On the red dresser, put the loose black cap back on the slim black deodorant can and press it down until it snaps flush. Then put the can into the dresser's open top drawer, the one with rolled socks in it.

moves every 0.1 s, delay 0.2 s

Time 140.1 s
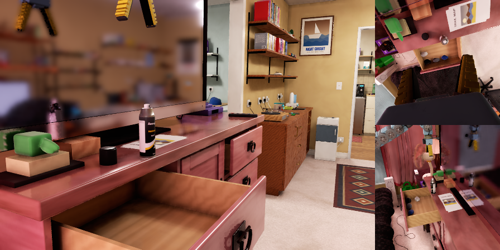C508 R468465460500600500549500587092e514409427

hold
R495510497
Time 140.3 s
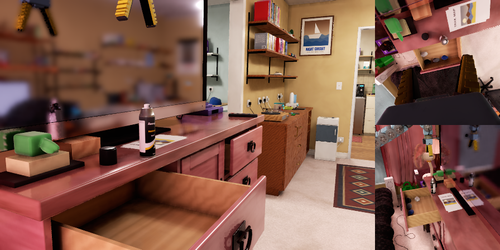C508 R468465460500600500549500587092e514409428

R490521494501499502478
R488532491502498505500
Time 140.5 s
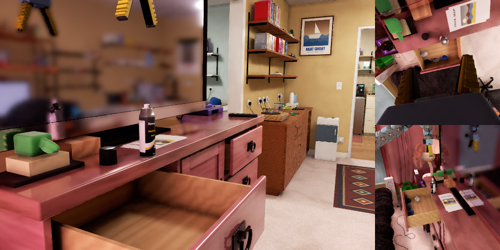C508 R468466460500600500549500587092e514409428

R487540488503498508500
R489545487504497509500
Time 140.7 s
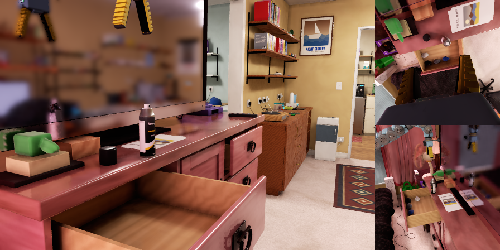C508 R465472458498600501548500588080e512412426

R490542488505496511500
R493535491505497511500
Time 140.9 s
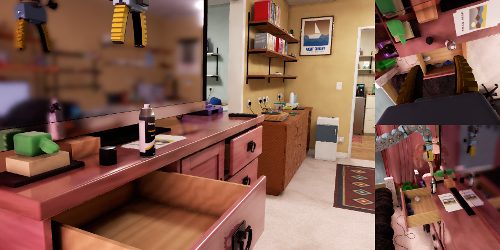C508 R462481455492600502547502588071e512422422

R496521495504498508500
R498510497503499505500
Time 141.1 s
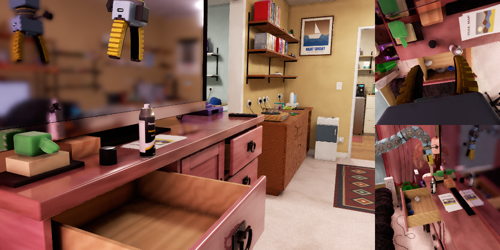C508 R460490453485599505544503590071e514433417

R499509497502499503500
R499509497502499503500
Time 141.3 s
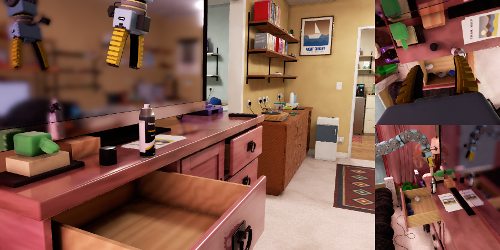C508 R460493453480598507543503590071e517439414

R499508498502499503500
R499508498501499503500
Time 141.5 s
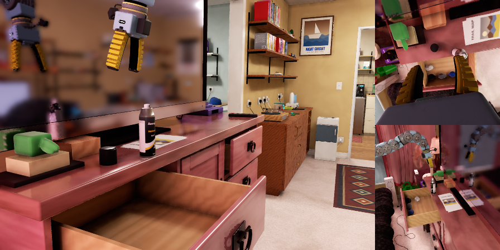C508 R459495452478597508542502591071e518441413

R499509498501499503500e506511497
R499508498e507515501
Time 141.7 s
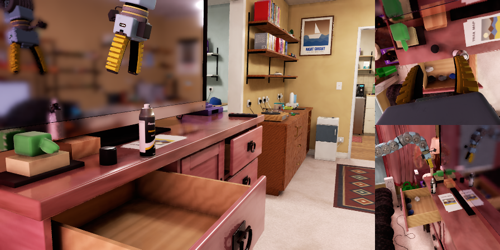C508 R459497452475597509542502591071e520443411

R498506501502500503500e508520505
R497505502502500504500e512525511
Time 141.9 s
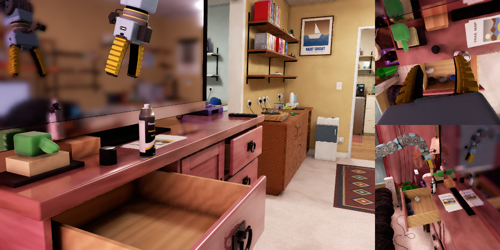C508 R459499451473596509541503591071e521445411

R499508498502500503500e512530516
R499515495501498503500e515532519
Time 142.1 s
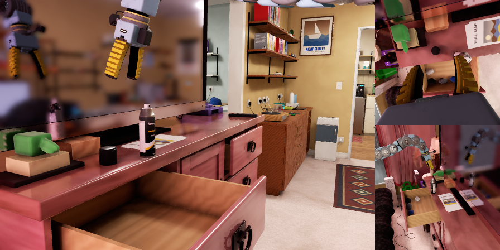C508 R458500451471595511541502591071e522449412

R498520494502497504500e517532518
R498522496502498505500e519531518
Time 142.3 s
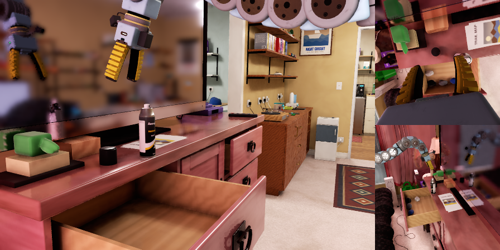C508 R458502451469594512541501591071e525455415

R498523496502498506500e519530517
R498522496502498506500e518529518
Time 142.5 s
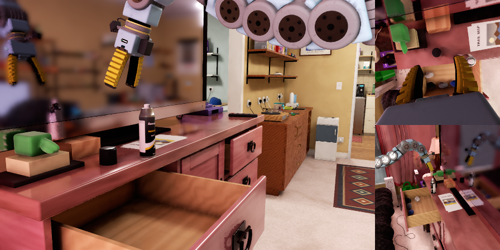C508 R458507449467593513539501592071e529462419

R498531496502498507500e520536520
R497541497503498508500e520546519
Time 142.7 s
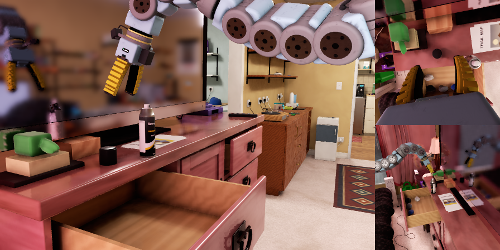C508 R457511449462591515537500593071e533469422

R499542498502498507500
R498534499501498506500
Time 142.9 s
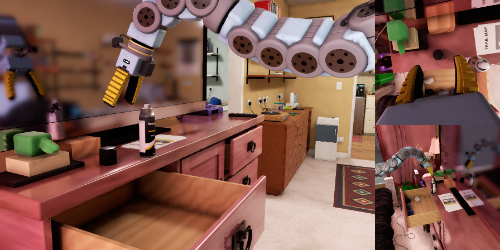C508 R457519448458589517536500593071e536476426

R499526501501499504500
R499517502e507519503
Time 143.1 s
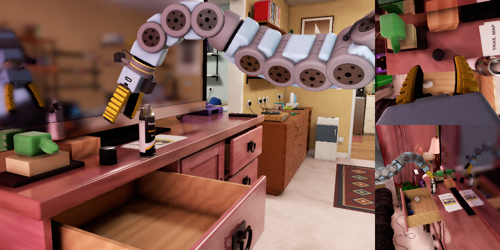C508 R457528447454587517535500594071e540485428

R500510502
hold
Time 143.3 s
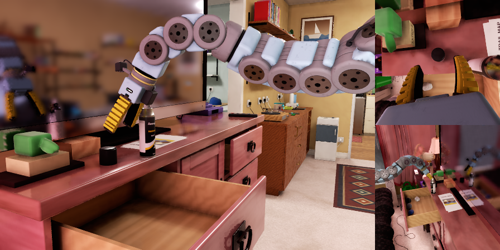C508 R456533447453586518534500594071e542490428

R500501501500500501500
hold
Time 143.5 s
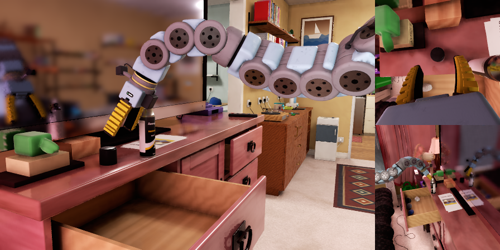C508 R456535447452586518534500594071e542493429

hold
hold
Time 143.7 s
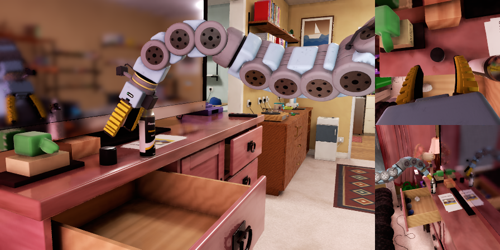C508 R456535447451586518534500594071e543493429

R496507501
R492514502
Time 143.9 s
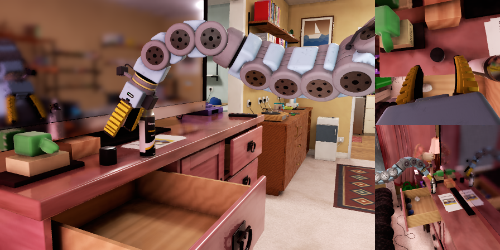C508 R456535447451586518534500594071e543493429

R488519503
R486522505
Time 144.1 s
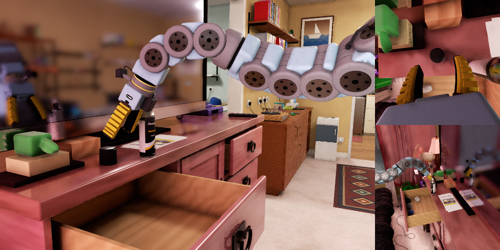C508 R455537448451586517534500594071e542494429

R486523504
R488520504
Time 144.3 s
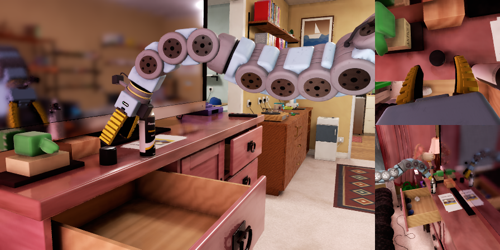C508 R452542449452586517534500594071e540495427

R491517503
R492514502
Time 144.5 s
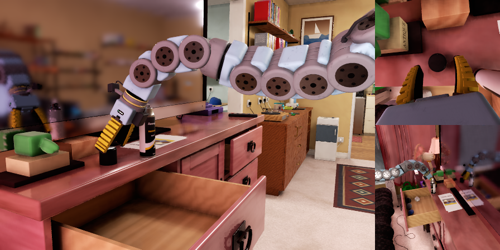C508 R449547450452586517534501594071e536496424

R494510501
R496506501
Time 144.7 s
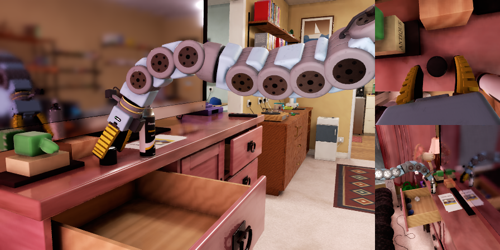C508 R447550451452586517534500594071e534497422

R498502501
hold
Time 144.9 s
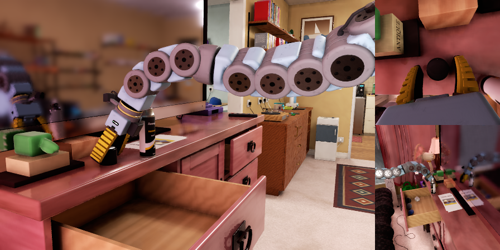C508 R446552451452586517534500594071e532497421

hold
R500500500500500500460
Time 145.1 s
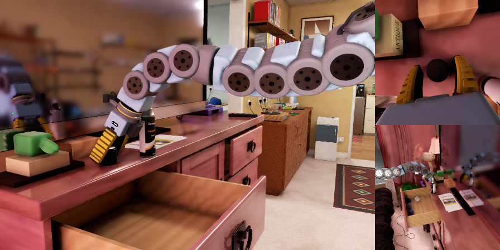C508 R446553451451586517534500594071e531497420

R500500500500500500460
R500500500500500500460
R500500500500500500460
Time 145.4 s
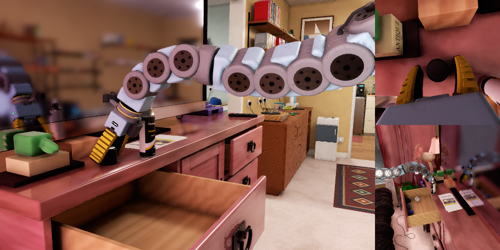C508 R446553451451586518534500594068e531497420

R500501500500500500490
R500500500500500500490
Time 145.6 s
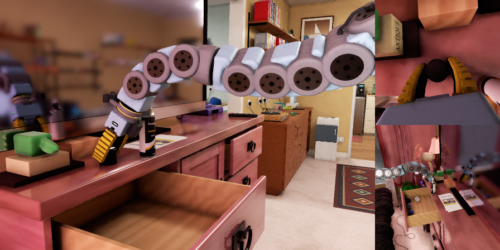C508 R446553451451586518534500594045e531497420

R500500500500500500490
R500500500500500500490
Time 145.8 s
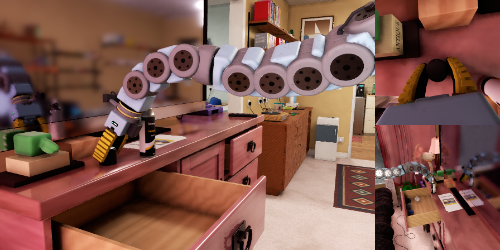C508 R446553451451586518534500594043e531497420

hold
hold
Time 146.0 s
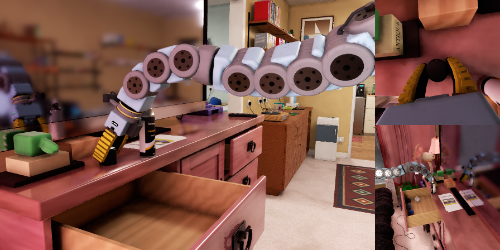C508 R446553451451586518534500594043e531497421

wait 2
R500490500
R501479500
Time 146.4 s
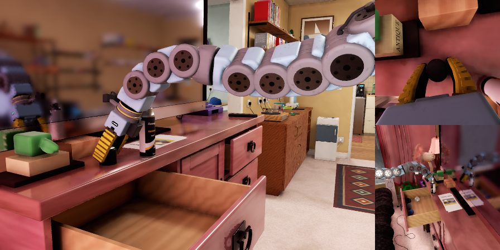C508 R446553451451586518534500594043e531497421

R501466502500501500500
R503458504
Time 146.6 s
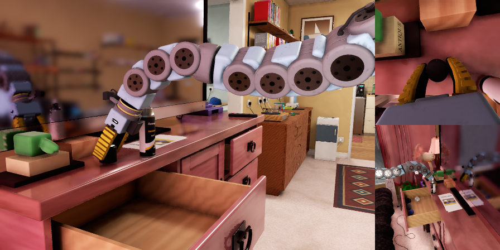C508 R446549451451585518534500594043e532497421

R503453504500502499500e498473505
R505454505499503499500e498471505
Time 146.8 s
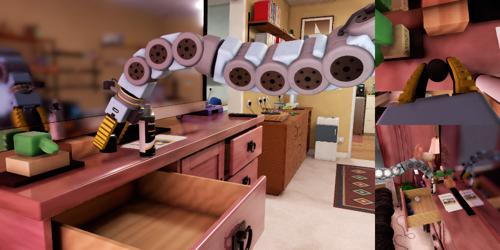C508 R447541451451585518535500594043e533494422

R506454507499503500500
R510456509500503499500
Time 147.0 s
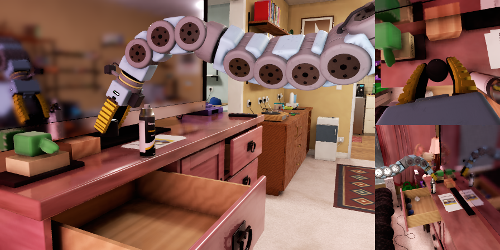C508 R447531452451585519536500593043e533489424

R516461513500504499500e505482516
R523468520499505499500e512486523
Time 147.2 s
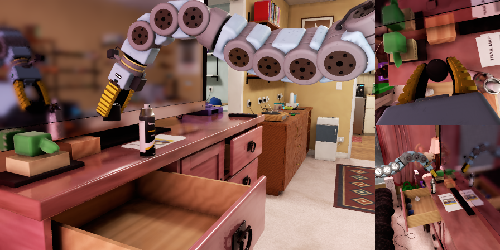C508 R449521454451585520538500592043e534483426

R528482526499505499500e519494527
R530495527499505499500e524500527
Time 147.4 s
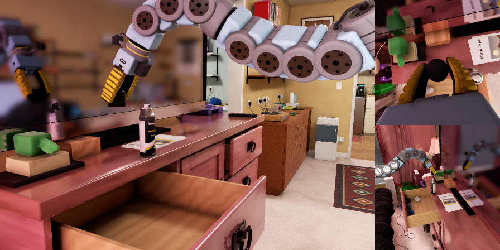C508 R453512457452585523542499591043e535479429

R529503524499504499500e525503524
R524503520e521504521
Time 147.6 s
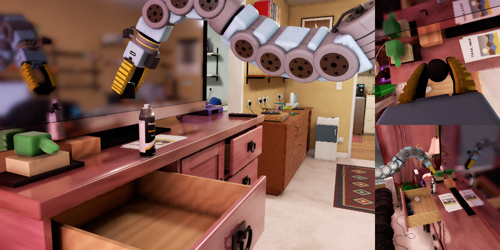C508 R460509462453585524545499589043e539478435

R517503515499501500500
R512503511
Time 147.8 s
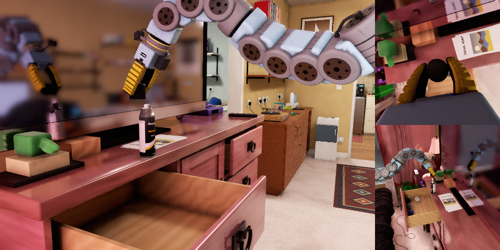C508 R466510467454585525547499588043e545479440

R507502506
R502501502
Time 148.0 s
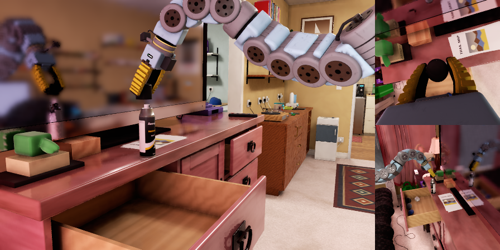C508 R469511470454585525548500588043e549480444

hold
hold
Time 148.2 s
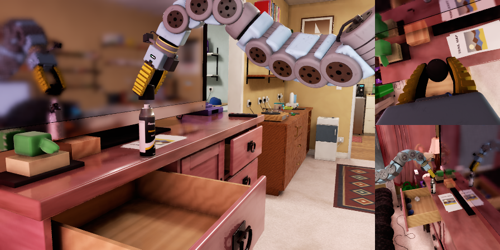C508 R470511471454586525548500588043e550480445

R500505500
R500509500
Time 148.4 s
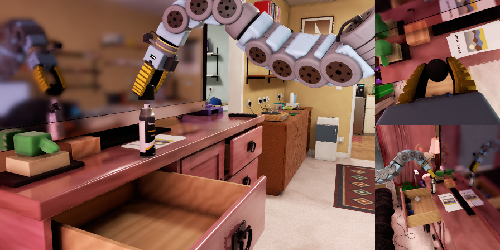C508 R470511471454586524548500588043e550480445

R501513499
R501516500
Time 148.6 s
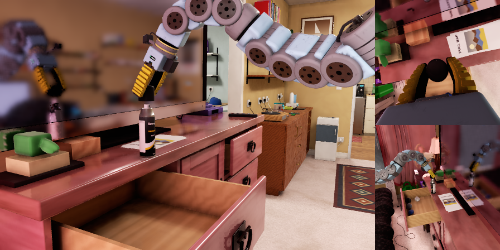C508 R470512471454586524548500588043e550480445

R500515500
R499512500
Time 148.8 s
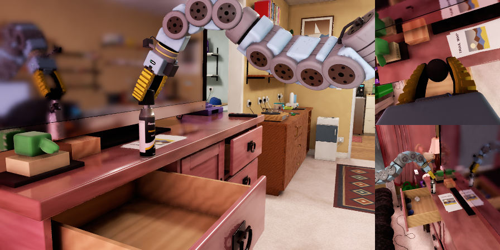C508 R470516471455586524548500588043e551482445

R500509500
R500507500
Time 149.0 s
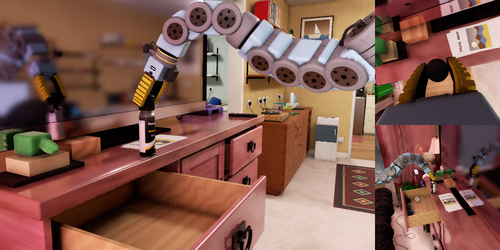C508 R470519471455586524548500588044e551484444

R500506500
R500505500
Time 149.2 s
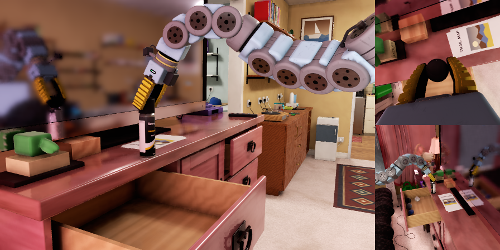C508 R470521471454586525548500588044e552486444

R500505500
R500507500
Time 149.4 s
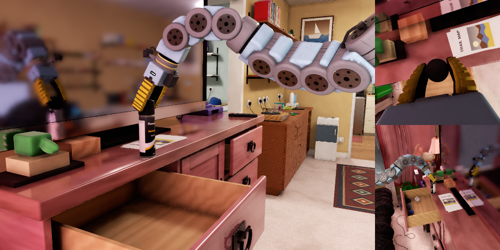C508 R470522471454585525548500588044e552487444

R501509499
R501509499
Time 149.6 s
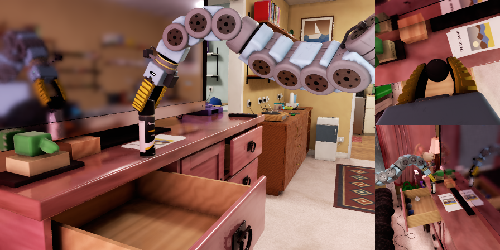C508 R470522471454585525548500588045e552487444

hold
hold
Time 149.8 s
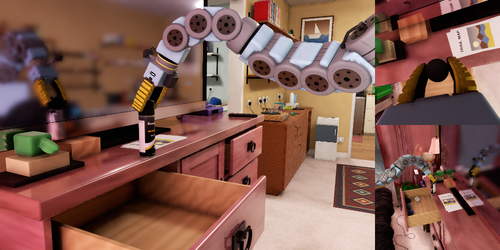C508 R470522471454585525548500588045e552487444

R501505499
R501501499500501499527
R501500499
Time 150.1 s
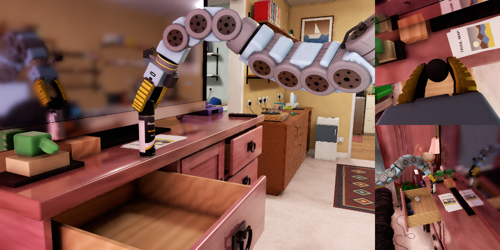C508 R470522471454585525548500588045e552487444

hold
hold
